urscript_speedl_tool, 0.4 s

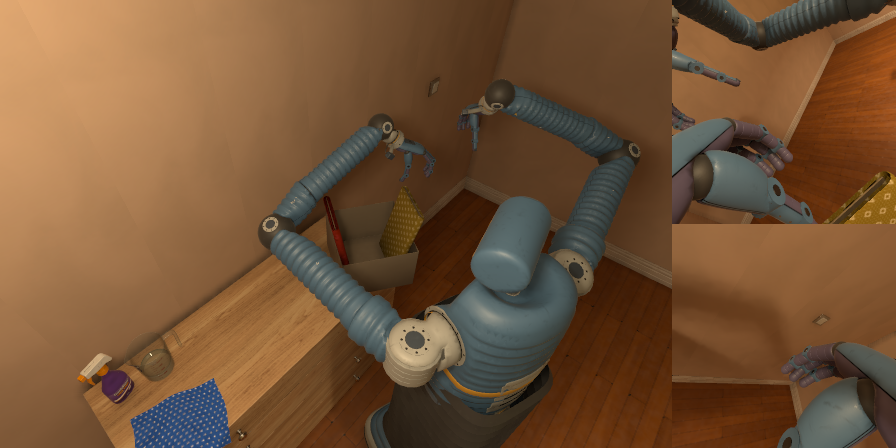R 459 790 1220, 0 100 -1, -12 0 99, 116, tips 15 -27 139, 23 111 142, 6 111 142, -11 112 137. L 267 886 1125, 16 99 -6, -98 15 -15, 77, tips 15 4 142, 22 -87 142, 6 -87 142, -11 -88 138. Camera 1335, -1 71 71, 100 2 0

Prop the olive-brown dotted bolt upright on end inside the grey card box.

halt
